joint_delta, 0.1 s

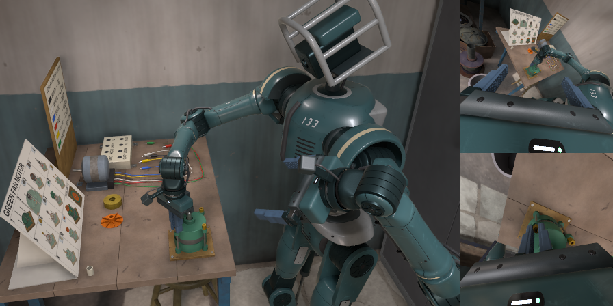R joints 65 25 -76 94 -112 94 40, 456 -78 110, 0 0 -100, 43 -90 0, 11. L joints 14 74 37 107 -47 90 -2, 346 343 505, 39 -81 -43, -72 -56 40, 110. Torso joints 497. Base. Camera 653 940 973, -29 -81 -51, -94 34 0

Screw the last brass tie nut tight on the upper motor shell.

R477493530499479522766496 B500500500
